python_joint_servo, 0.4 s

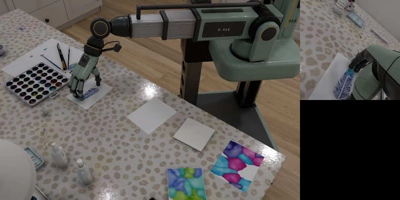R joints 84 94 93 92 25 -67 -48, 195 -647 16, -2 -2 -100, 75 -66 0, 75, tips 15 2 124, 21 92 126, 4 92 125, -12 92 122. Torso joints 415. Camera 962 -467 711, -70 4 -71, 8 100 -2
arm.servo_j([1.473, 1.647, 0.093, 0.092, 0.442, -1.166, -0.837])
arm.gripper.move(0.075)
arm.move_thumb(0.015, 0.002, 0.124)
arm.move_index(0.021, 0.092, 0.126)
arm.move_middle(0.004, 0.092, 0.125)
arm.move_ring(-0.012, 0.092, 0.122)
torso.move(0.415)

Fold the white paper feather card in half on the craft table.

arm.servo_j([1.473, 1.641, 0.093, 0.092, 0.449, -1.156, -0.842])
arm.move_index(0.021, 0.092, 0.125)
arm.move_middle(0.004, 0.093, 0.125)
